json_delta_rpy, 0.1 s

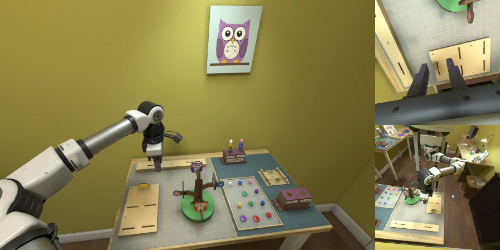R 721 -69 162, 0 -2 -100, -97 23 0, 33. Base. Camera 255 -29 605, 82 -28 -50, -32 -95 0

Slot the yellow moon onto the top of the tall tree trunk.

{"arm": {"position": {"x": 6.9, "y": 16.0, "z": -14.3}}}
